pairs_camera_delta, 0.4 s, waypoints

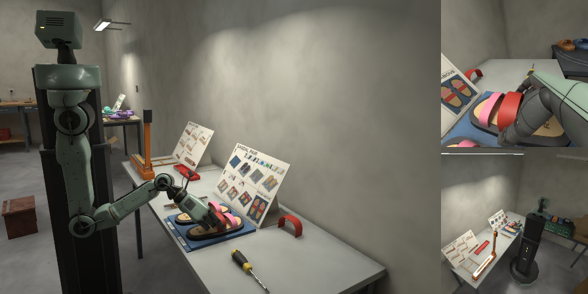R -19 302 1156, 57 64 51, 50 23 -84, 70, tips 19 -4 149, 20 117 150, 8 52 89, -13 49 79. Base. Camera 644, 1 -97 -26

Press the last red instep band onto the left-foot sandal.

position x=-15 y=-15 z=-13 grip=+3 thumb thumb_x=+0 thumb_y=-3 thumb_z=+0 index index_x=+0 index_y=+2 index_z=+0 middle middle_x=+0 middle_y=+0 middle_z=+0 ring ring_x=+0 ring_y=+0 ring_z=+0
